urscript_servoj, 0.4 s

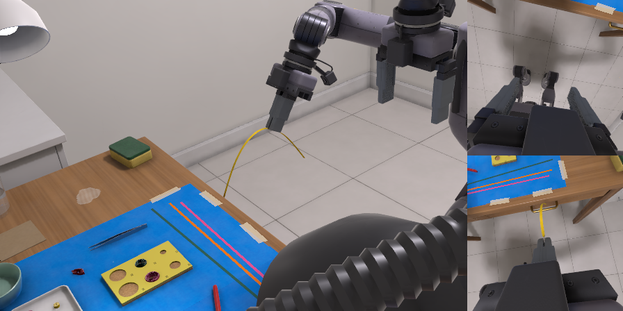R joints 115 81 -97 123 -99 78 -136, 440 -362 859, 54 0 -84, 0 -100 -1, 1. L joints 136 -7 -106 59 -41 98 -118, 401 -48 998, 0 0 -100, 0 -100 0, 94. Torso joints 164. Camera 1033 443 1385, -44 -74 -51, -82 57 -11
servoj([2.0011, 1.4123, -1.6928, 2.1517, -1.7274, 1.3669, -2.3816]) # right
rq_move(252) # right
servoj([2.3711, -0.1192, -1.8434, 1.0219, -0.7142, 1.7129, -2.0518]) # left
rq_move(0) # left
set_torso([0.164])

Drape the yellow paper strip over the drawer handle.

servoj([2.0063, 1.3711, -1.8382, 2.1045, -1.8052, 1.2395, -2.3630]) # right
rq_move(255) # right
servoj([2.3712, -0.1200, -1.8430, 1.0185, -0.7135, 1.7153, -2.0530]) # left
